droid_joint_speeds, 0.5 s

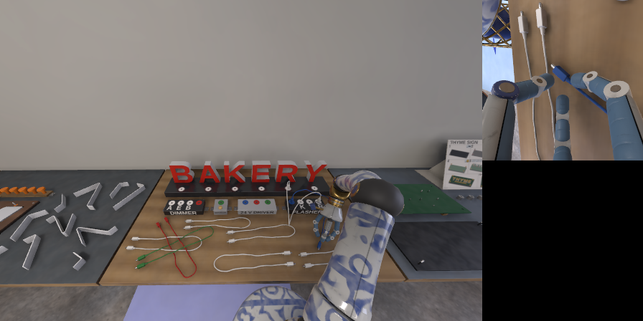R joints 40 50 12 81 -7 86 7, 402 -215 37, -49 32 -81, 67 -46 -58, 25, tips 0 -20 147, 18 10 147, -18 10 147. Torso joints 522. Base. Camera 28 149 715, 82 -2 -58, -2 -100 0

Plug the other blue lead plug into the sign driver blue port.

[0.00, -0.03, -0.01, 0.19, 0.00, -0.16, 0.01, 0.82, 0.000, 0.000, 0.000, 0.000, 0.000, 0.000, 0.000, 0.000, 0.000, 0.000, 0.000, 0.000, 0.000]
